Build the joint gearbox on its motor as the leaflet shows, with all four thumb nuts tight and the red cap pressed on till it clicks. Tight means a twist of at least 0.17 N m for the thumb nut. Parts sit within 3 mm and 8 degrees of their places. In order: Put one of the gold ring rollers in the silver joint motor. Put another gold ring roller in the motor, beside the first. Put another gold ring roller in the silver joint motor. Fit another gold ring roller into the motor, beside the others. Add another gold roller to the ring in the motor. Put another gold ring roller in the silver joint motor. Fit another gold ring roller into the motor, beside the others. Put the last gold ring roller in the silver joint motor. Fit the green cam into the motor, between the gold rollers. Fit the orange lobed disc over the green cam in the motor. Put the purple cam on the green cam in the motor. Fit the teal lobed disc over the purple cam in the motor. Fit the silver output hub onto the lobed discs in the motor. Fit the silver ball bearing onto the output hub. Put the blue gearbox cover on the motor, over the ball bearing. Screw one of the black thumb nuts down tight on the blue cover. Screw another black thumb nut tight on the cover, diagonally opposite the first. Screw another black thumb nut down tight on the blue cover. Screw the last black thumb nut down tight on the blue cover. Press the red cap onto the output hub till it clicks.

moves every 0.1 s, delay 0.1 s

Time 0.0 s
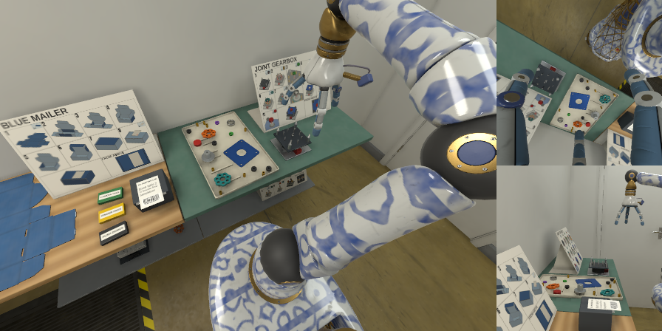C553 R549589362500600500410500456142t500418647i571541647m429541647e569546286

hold
R496500497t500506500i495497500m505497500
R491500493t500512500i490494500m510494500
R488500490t500511500i490494500m510494500
R487500489t500509499i491495499m509495499
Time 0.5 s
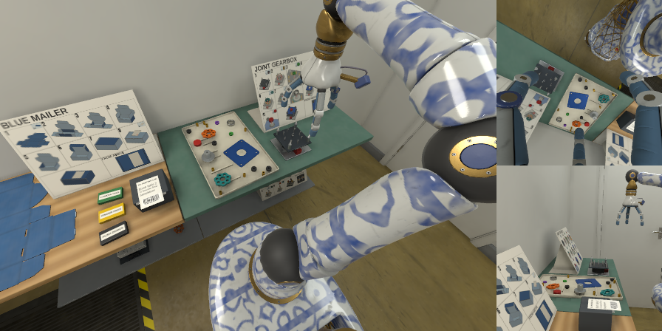C553 R546589359500600500410500456126t500429647i561535647m439535647e569545283

R490500492t500506500i491495500m509495500
Rt500505500i490495500m510495500
Rt500506500i490494500m510494500
R500500500t500507500i490494500m510494500
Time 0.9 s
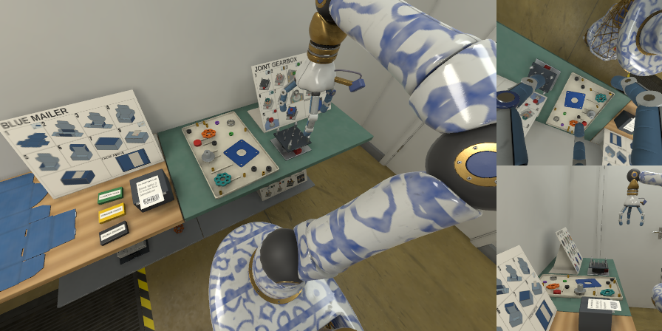C553 R543589357500600500410500456107t500436647i552530647m448530647e568545282

Rt500508500i490494500m510494500
Rt500508500i490494500m510494500
Rt500508500i490494500m510494500
Rt500508500i490494500m510494500
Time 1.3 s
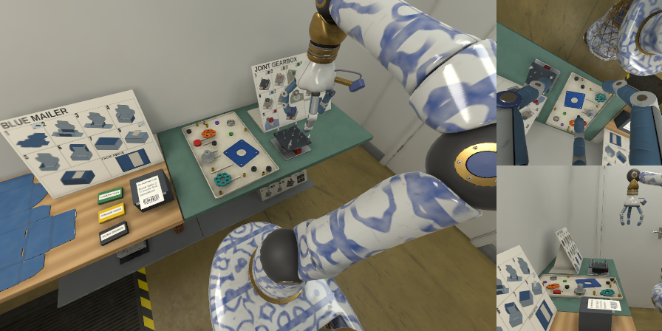C553 R543589357500600500410500456078t500447647i538522647m462522647e568545282

R500499500t500508500i489494500m511494500
Rt500511500i489494500m511494500e499504501
R500499500t500512500i489494500m511494500e497508502
Rt500512500i489494500m511494500e496511502
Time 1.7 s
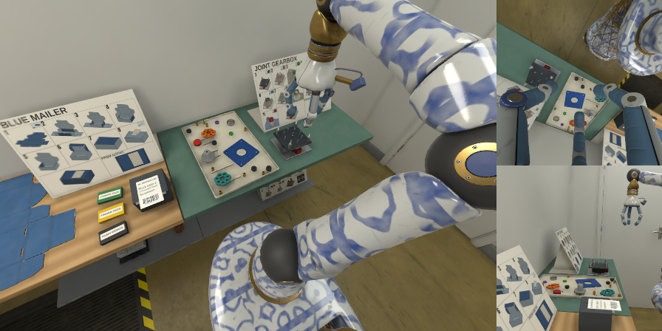C553 R543587357500600500410500456051t500459647i526515647m474515647e568544282

Rt500512500i489493500m511493500e495513503
Rt500513500i495497500m505497500e494515503
Rt500513500i495497500m505497500e493515504
Rt500513500e493516504
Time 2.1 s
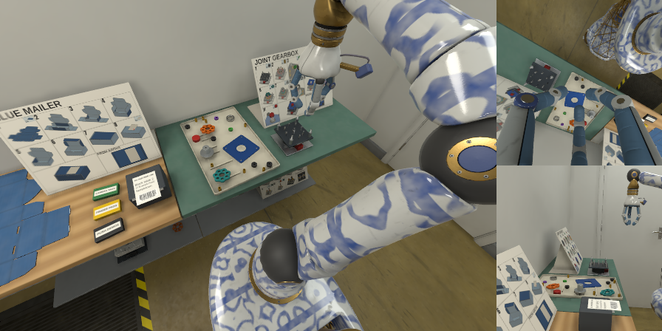C553 R544580357500600500410500456028t500473647i517510647m483510647e566542283

R499500500t500504498i492496497m508495497e494515505
Rt500511494i482490490m518490490e494513504
Rt500503499i497498498m503498498e495510503
R500501500t500509498i492495496m507496496e497507502
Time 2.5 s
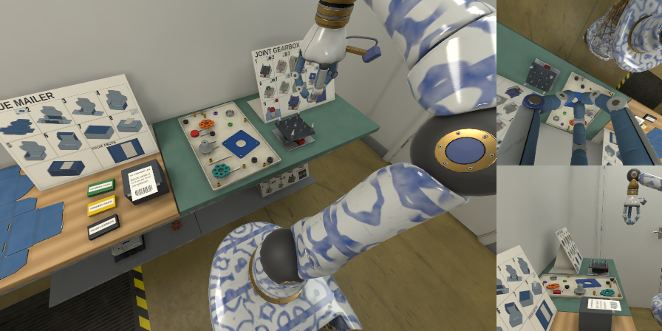C553 R543573357499600500410500456003t500485643i506503643m494503643e563541285

Rt500513495i486493491m514493491e498504501
Rt500497503i507505504m493505504
hold
R500500500t500494503
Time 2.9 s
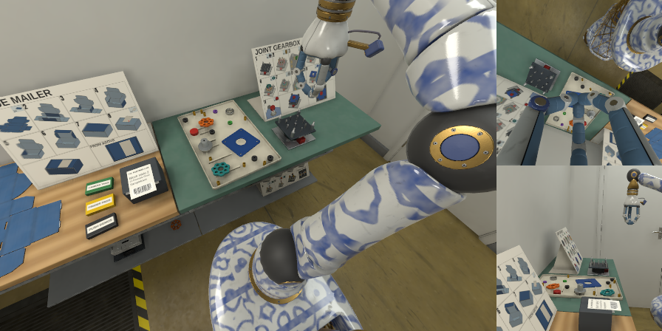C553 R543571357500600500410500456009t500486646i510506645m490506645e562542285

hold
hold
B504498500
B512494500
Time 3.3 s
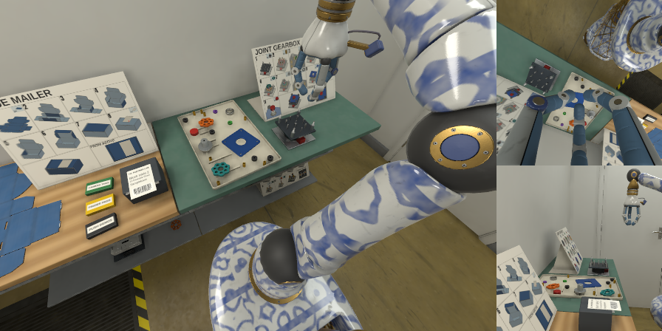C553 R543571357500600500410500456016t500484647i514508647m486508647e562542286

B523488500
B532483500
B537481500
B536481499
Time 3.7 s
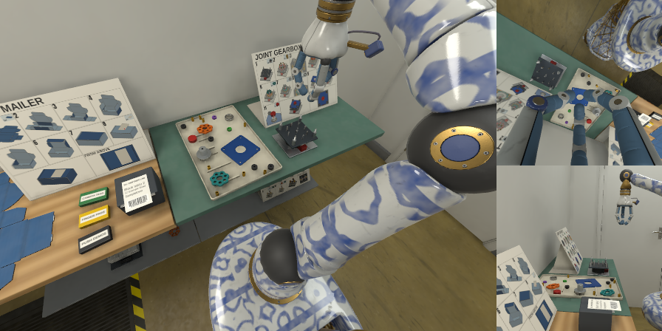C553 R543571357500600500410500456016t500484647i514508647m486508647e562542283

B533483499
B525487500
B513493500
hold
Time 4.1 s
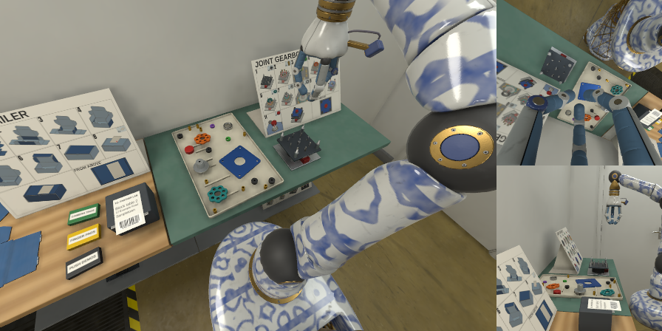C553 R543571357500600499410500456016t500484647i514508647m486508647e562542284

hold
hold
hold
hold
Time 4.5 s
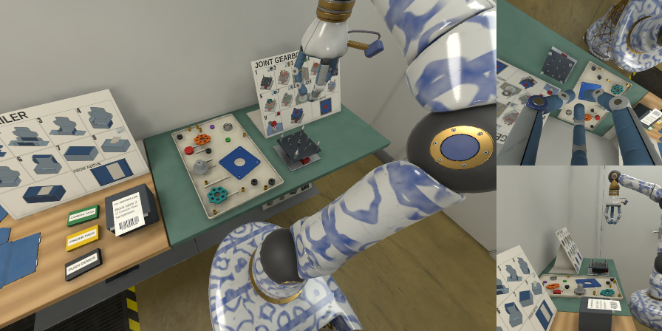C553 R543571357500600500410500456016t500484647i514508647m486508647e562542285

hold
hold
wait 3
R498505499t500502499i497498498m503498498
R496513497500502500500t500509496i488493494m512493494
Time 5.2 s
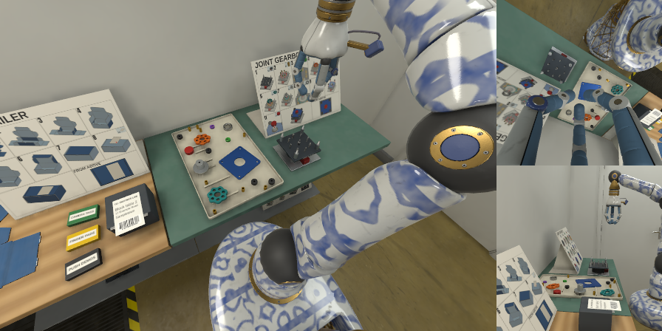C553 R543572357500600500410500456015t500484646i513508647m486508647e562542285

R493524493500504500500t500502499i497498498m503498498
R489535491500505500500t500508496i489494494m511494494
R487543489500508500500t500497502i504502503m496502503
R486546488500510500500t500502499i497498499m503498499
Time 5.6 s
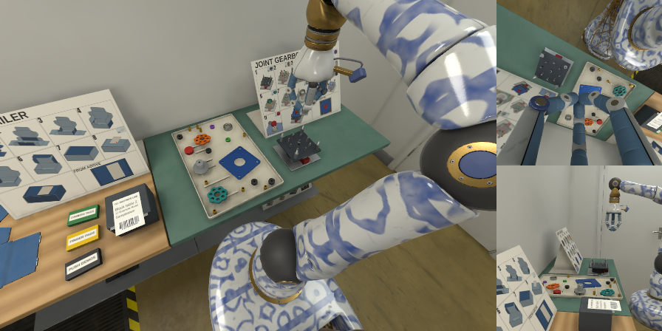C553 R539587353500600500407500464001t500490644i507504643m493504643e565542279

R485546487500510501500t500504498i494497497m506497497
R485547488500511501500t500498502i503502502m497502502e504502490
R486547488500512500500i505503503
R486546488500512500500
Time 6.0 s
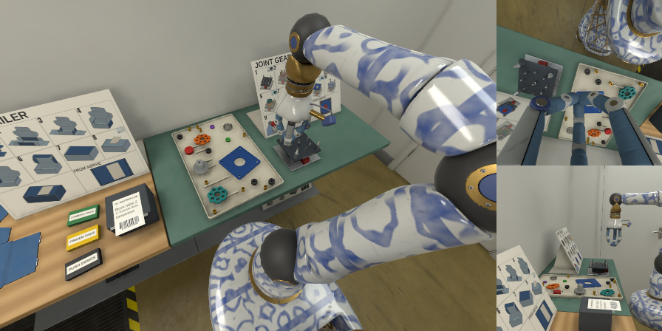C553 R532608348501600500402500480005t500488646i509505645m491505645e565543274

R485547487500512501500
R485547487500511501500
R486546488500510500500e490495504
R487545489501510500500
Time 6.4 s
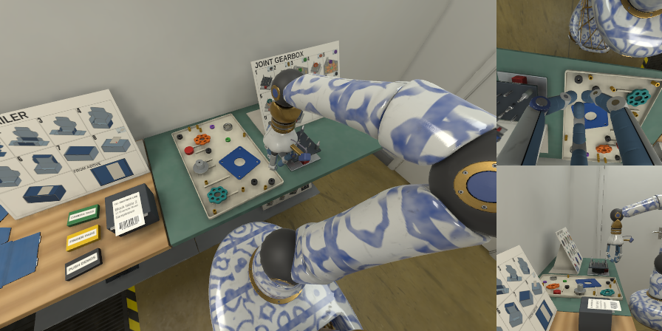C553 R525629342501600499400500497009t500487647i511506647m489506646e560540275

R490539491501508501500
R493531494500505501500
R496522497
R498513499501501500500
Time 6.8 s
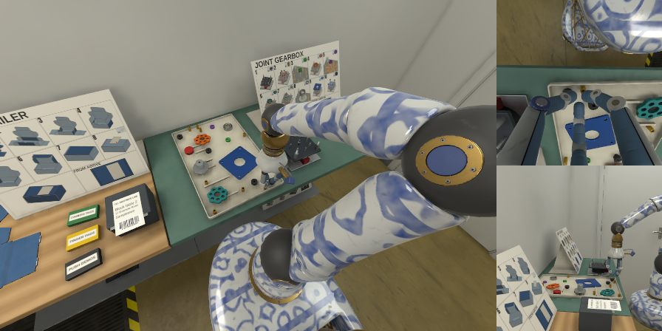C553 R522643339500600499400500505009t500487647i511506647m489506646e553537278

R500506499501501500500
R500501500
hold
hold
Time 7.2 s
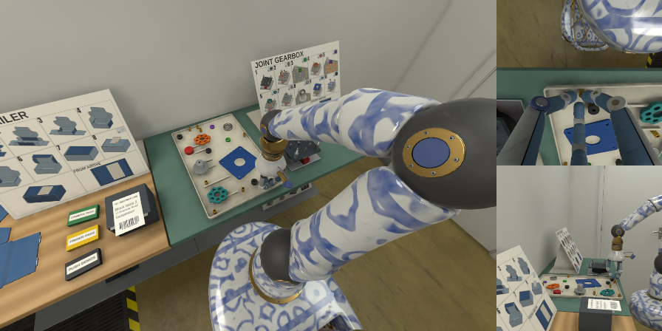C553 R522645339500600500400500506009t500487647i511506647m489506646e552537279

hold
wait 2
R498504500
R495508500500501500500
R496507500
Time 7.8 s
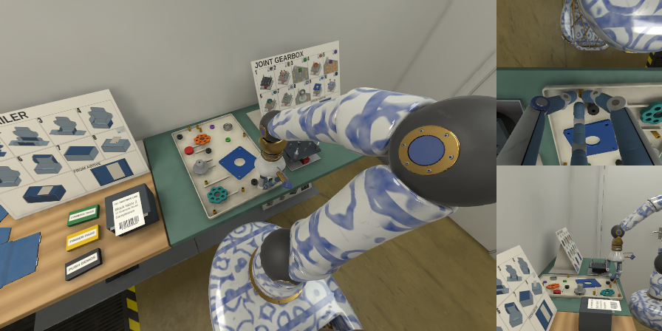C553 R521646339500600500400500507009t500487647i511506647m489506646e550536280

R499504500
R500502500
R500502500
R500503500
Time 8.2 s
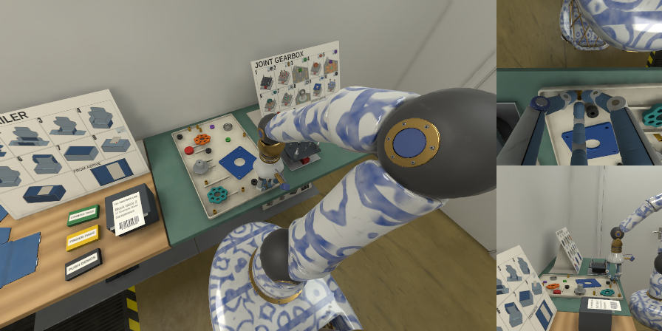C553 R520648339500600500400500507009t500487647i511506647m489506646e548536281

R500503501
R498502504
R496501506
R497503504
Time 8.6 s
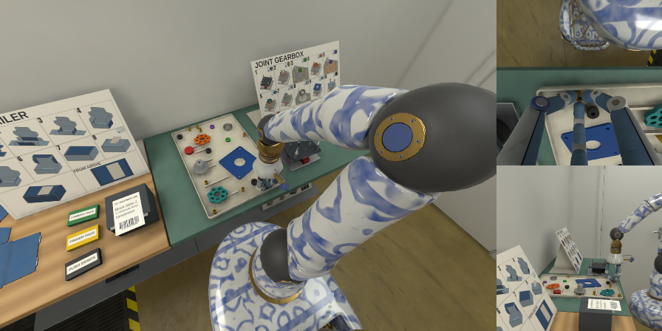C553 R519649340500600499400500507009t500487647i512506647m489506646e545535283

R500504501e498500504
R501503500e501500502
Ri499500500e500500501
Rm500501500
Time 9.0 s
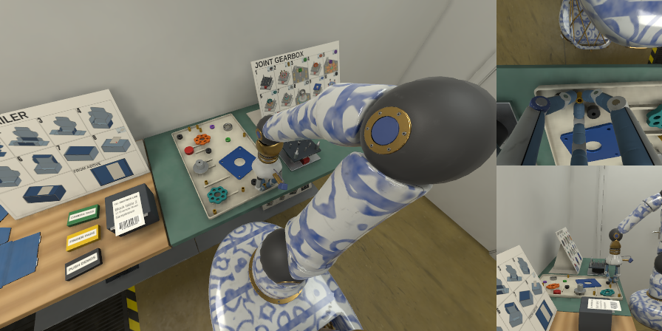C553 R519650341500600500400500507010t500487647i512507647m489506646e545535284

hold
Rt500502499i497499499m502499499
Rt500505498i494497497m505497498
Rt500504498i495497497
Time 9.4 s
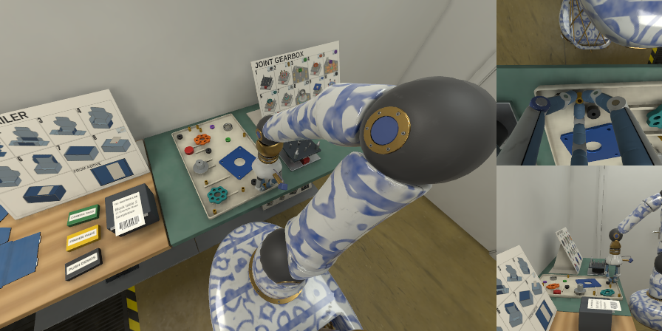C553 R519650341500600500400500507009t500488646i511507647m489506646e545535284

hold
hold
R499495500i496498498
R500487501500501500500
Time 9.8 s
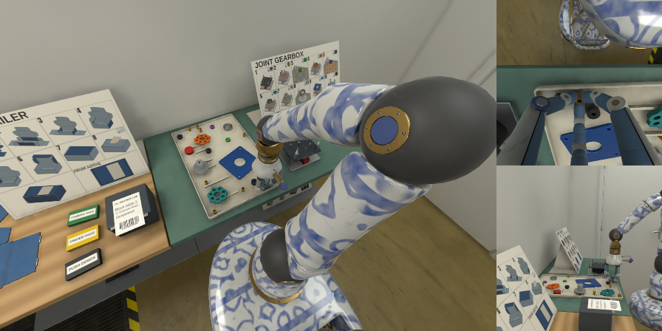C553 R519649341500600500400500507008t500488646i511506646m490506646e545535283

R503475503500504500500
R508466508500508500500
R516466517500512500500t500504499i495497498m505497497
R523470524500515500500
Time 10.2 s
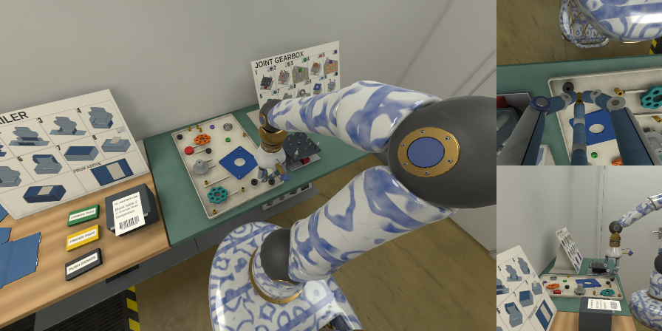C553 R523637345500600500402500518008t500488646i511506646m490506646e551537278

R526473528500517500500t500504498
R526476527500518499500e487497508
R525478526500518499500
R524480525500518500500
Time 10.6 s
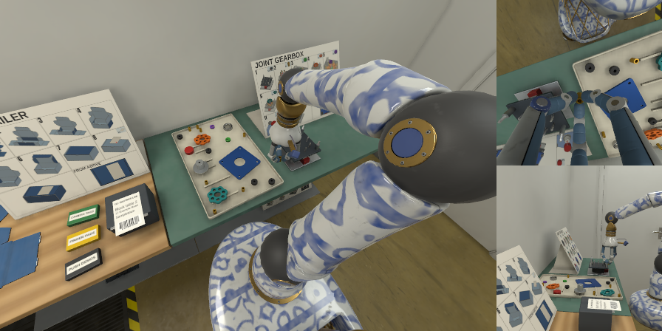C553 R534626356500600500410500543008t500488646i511506647m490506646e546535281

R524484525501518500500e489499516
R526488527501518499500e506503519
R528493528501517499500e521509523
R529498530500517499500e527513525
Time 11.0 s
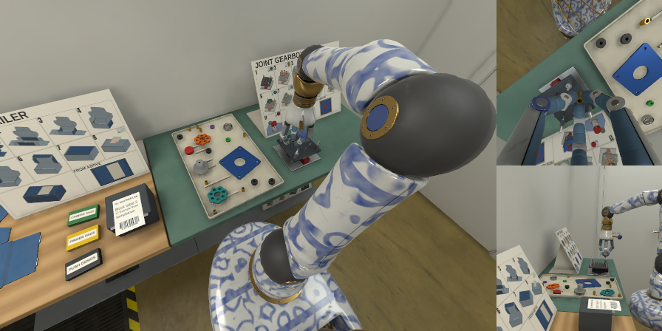C553 R544621366500600500423500563008t500488646i511506647m490506646e546536286

R530503532500517499500e527516528
R531506533501517499500e525517528
R528508529501515500500e520516525
R524510524501511500500
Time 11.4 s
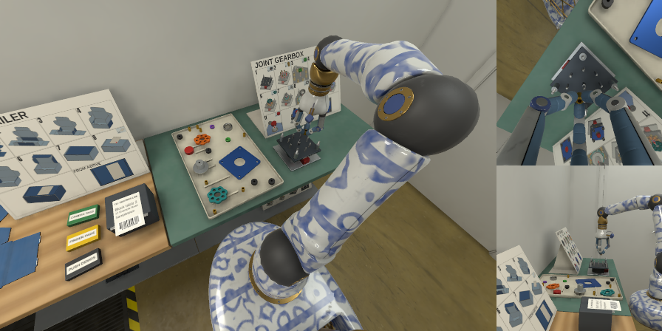C553 R559623381500600498443501582008t500488646i511506647m490506646e560545301

R516510517501507499500
R509508510501504499500
R504504504501502499500
hold
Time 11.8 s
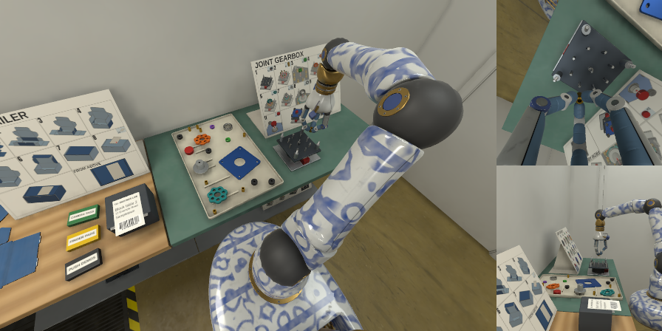C553 R564626386500600499450501586008t500488646i511506647m490506646e563548306

R500500500501500500500
hold
hold
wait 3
R498501498500501500500
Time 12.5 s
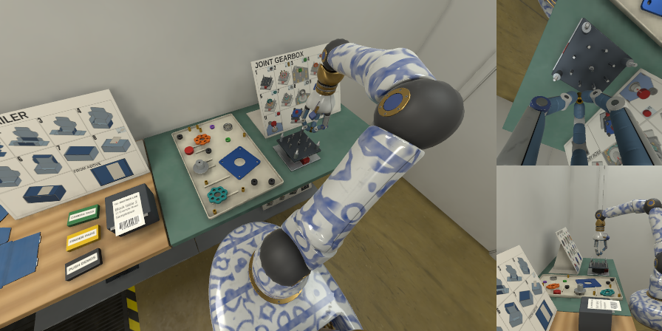C553 R564627386500600500450500586008t500488646i511506647m490506646e563548306

R496503497i494498497
R497503497
R500502499
R500504500
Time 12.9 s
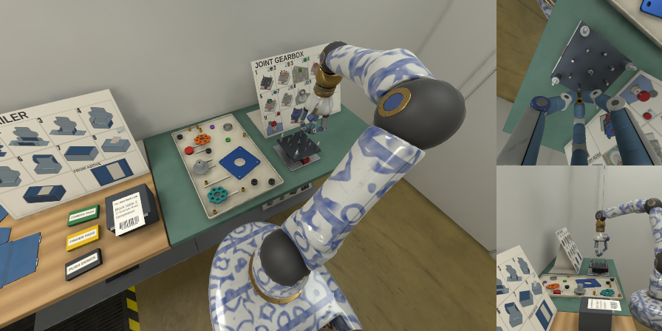C553 R563628385500600500450500587008t500488646i510506646m490506646e563548305

R500508500
R500510500
R500510500
R500509500
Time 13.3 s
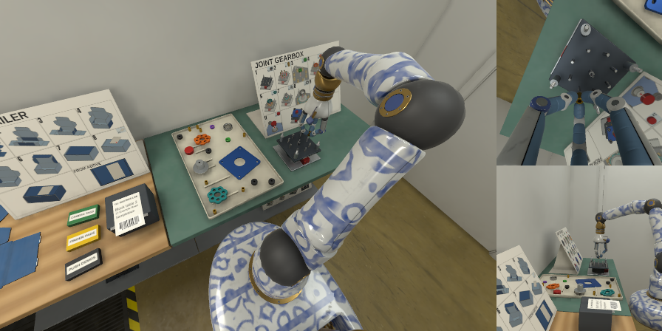C553 R563632385500600500450500587008t500488646i510506646m490506646e564549306

R500508500
R500508500
R500508500
R500508500
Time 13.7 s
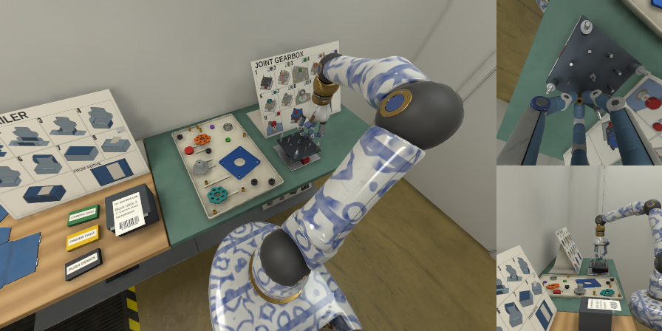C553 R563635385500600500450500587008t500488646i510507646m490506646e565549307

R500508500
R500507500
R500505500
hold
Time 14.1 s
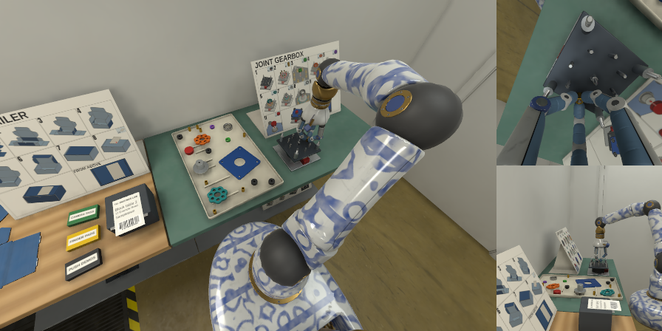C553 R563638385500600500450501587008t500489646i510507646m489506646e566550307

hold
hold
Rt500502500i498498499m503499499
Rt500501500i499500500m501500500
Rt500499500i501501500m499500500
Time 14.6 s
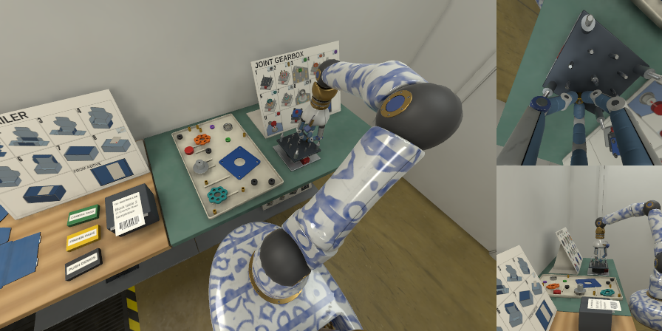C553 R563639385500600500450500587008t500488646i510506646m489506646e566550307

Rt500498500i501501500m498501500
Rt500497499i502501499
hold
Ri502501500
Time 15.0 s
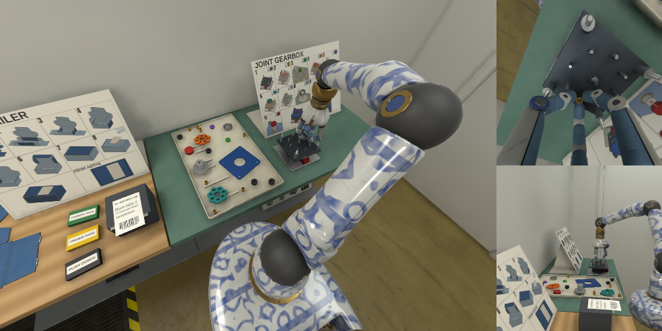C553 R563639385500600500450500587012t500486646i512507646m488507647e566550307

Rt500499501m499501500
R500497500
R500493500
R500488500
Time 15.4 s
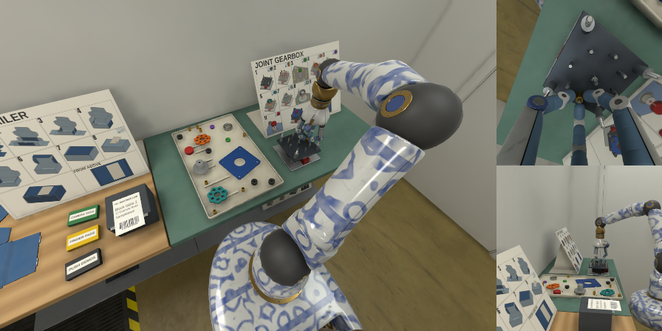C553 R563637385500600500450500587015t500484647i513508646m487508647e566550307

R500485499
R500483499
R500483500e494496498
R499487500499500501500e494497499
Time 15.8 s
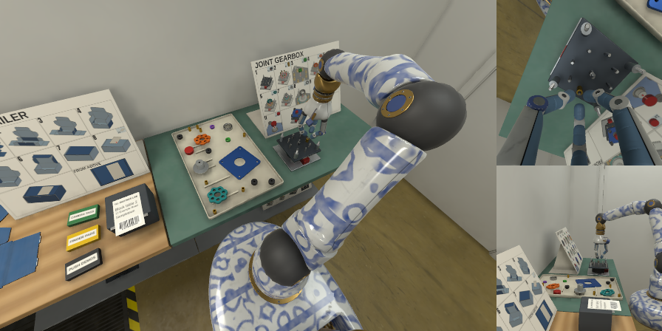C553 R563631385500600500450500587016t500484647i513508646m486508647e564549306

R499494500e498499500
hold
hold
hold
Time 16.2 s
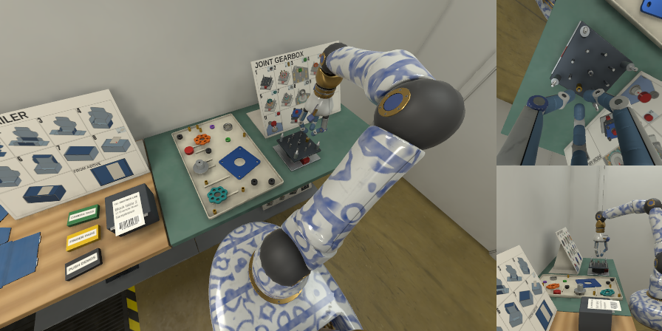C553 R563629385499600499450501587016t500484647i513508646m486508647e563548306

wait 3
R496496499t500502499i500499499m501499499
R489491499t500507497i492495496m508495496
R477489498501500500500t500502500i499499500m502499500
R464488498t500504498i495497498m505497497
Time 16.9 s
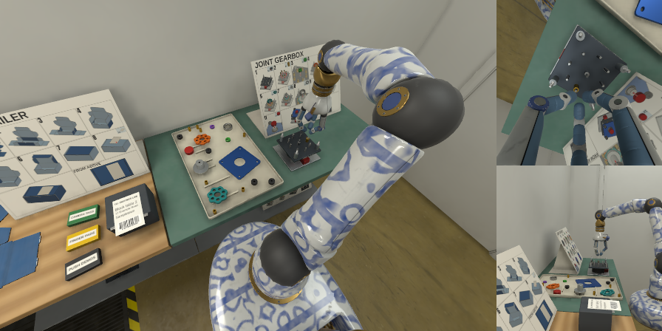C553 R557626384499600500450500587006t500489645i509506644m491505645e560546304

R456491500501500500500t500512494i487492492m514492491
R452495504502499500500t500501500i500500501m500500501
R451498508t500504498i494497497m506497497
R452502510501500501500t500495503i504503504m495503504e486501514
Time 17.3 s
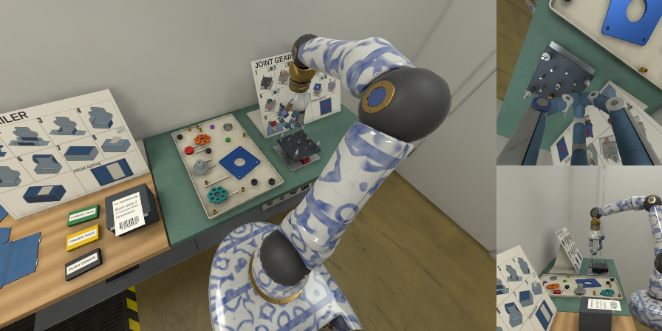C553 R537623386500600502450498586001t500491644i507504644m493504644e554544307

R455509514502500501500i504502503
R457516516502499501500t500496502
R460521519502499501500m498501501
R462524521503499501500
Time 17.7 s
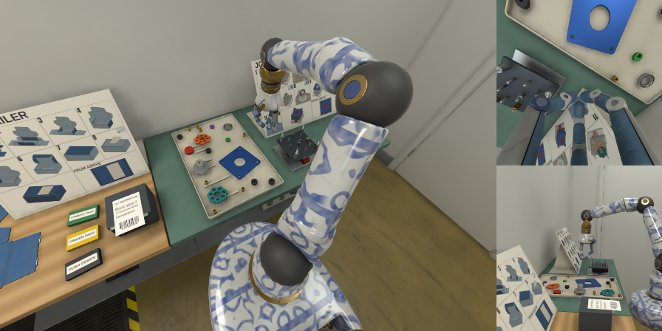C553 R518629393500600504449497586009t500487647i511506647m489506647e549548317

R463525522
R467523522502500501500
R475523519502500501500
R483523514502500500500
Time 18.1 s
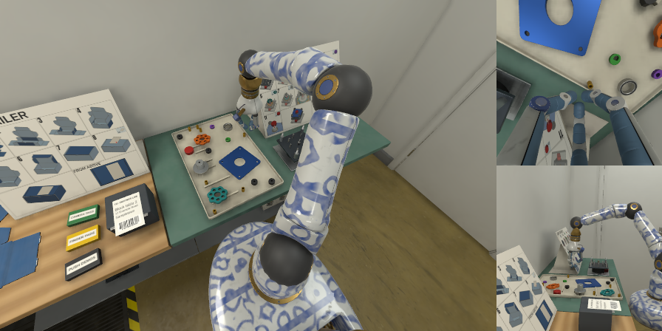C553 R504640402499600506449494586009t500487647i511506647m489506647e545556330

R491518508
R496511503
R499505501
hold
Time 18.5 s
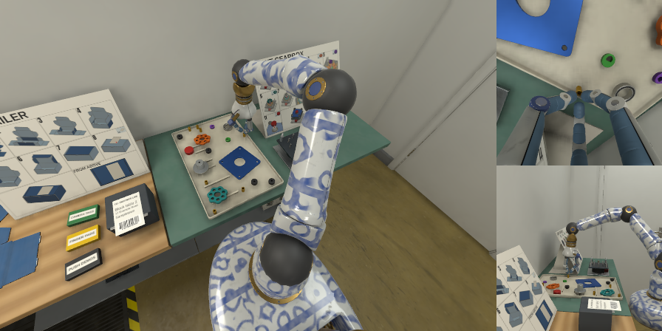C553 R501646404499600507449494586009t500487647i511506647m489506647e543559334

hold
hold
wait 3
R500501500498487500500
R499503500496475499500
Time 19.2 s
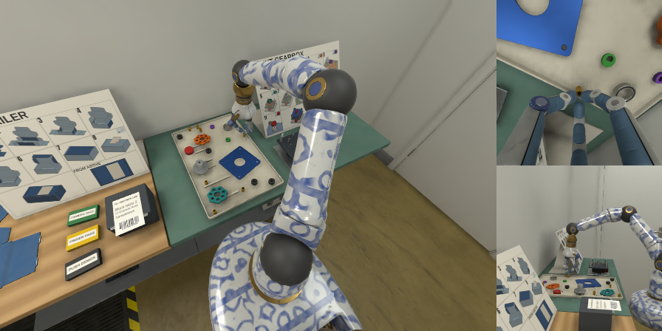C553 R501646404499600507449493586009t500487647i511506647m489506647e544559334

R499504501495471498500
R499503500495472498500
R500503500497483498500
R500502500
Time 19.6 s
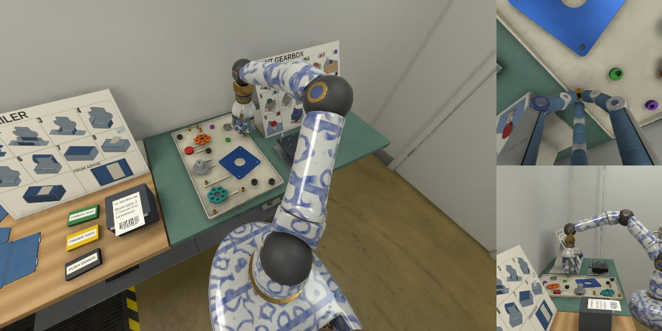C553 R501647404500600499417500556009t500487647i511506647m489506647e545565339

R499502499
R500503500
R500503500
R499503500
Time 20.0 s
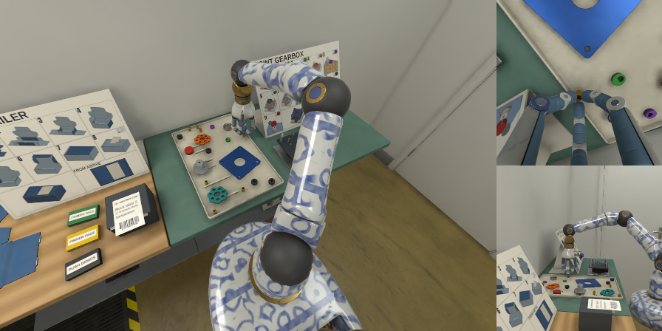C553 R501648404501600499416501555009t500487647i511506647m489506647e545566339

R497502498
R494502496
R495503497
R498504499
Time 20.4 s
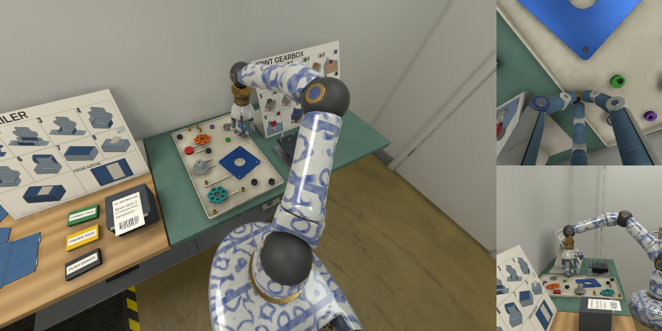C553 R499649403501600499417501555009t500487647i511506647m489506647e545566339

hold
R500502500
hold
Rm501499499
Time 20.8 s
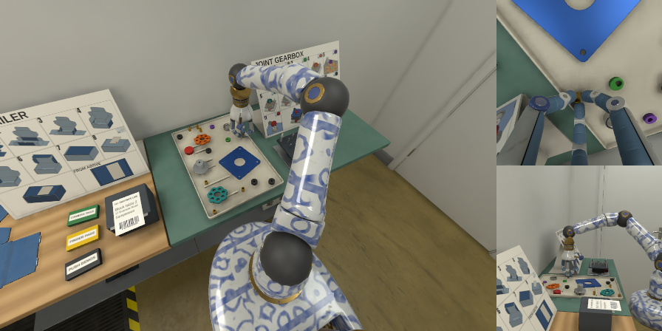C553 R499650403501600499417501555011t500486647i511506647m488507647e545566340

hold
Rm501498499
Ri497499500m500499500
Ri495497500
